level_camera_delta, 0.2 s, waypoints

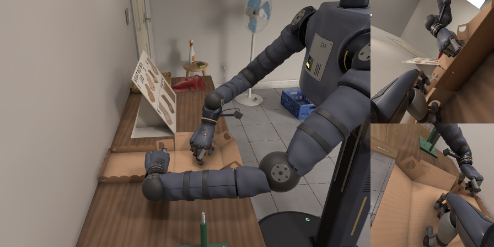R 47 638 832, 0 100 0, -49 0 -87, 29, tips 16 16 107, 16 77 108, 6 43 74, -10 41 66, -22 39 60. L -118 602 743, -25 78 57, -17 55 -82, 29, tips 16 -17 107, 16 -78 108, 6 -44 75, -10 -40 66, -21 -39 60. Base. Camera 636, -2 50 87, 100 5 0

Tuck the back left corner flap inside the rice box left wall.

R500505501501500499503t500500500i498506503m500500500r500500500l500500500 L498503518492497500501t500501500i500500500m500500500r500500501l501500500 B500500500
